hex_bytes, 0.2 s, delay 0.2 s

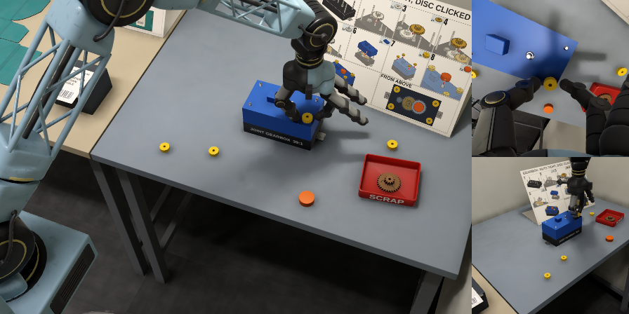R 93 1173 984, 0 100 0, 100 0 -7, 33, tips 0 -29 176, 30 125 157, 0 27 178, -30 125 157. Base. Camera 1291, -5 80 59, 100 6 0

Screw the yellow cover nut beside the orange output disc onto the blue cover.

7FE7F6807817803363C92800800800800800800800800800800800800800800800
